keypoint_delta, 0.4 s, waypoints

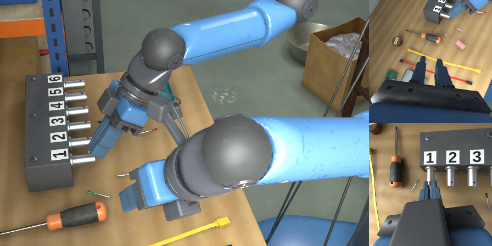R -135 647 732, -52 82 -22, -39 0 92, 7. L -43 537 507, -50 77 41, 82 26 51, 24. Camera 710, 2 62 78, 100 -4 0

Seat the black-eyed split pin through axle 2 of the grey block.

R492495496521510496511510520 L499500501502502499502501500
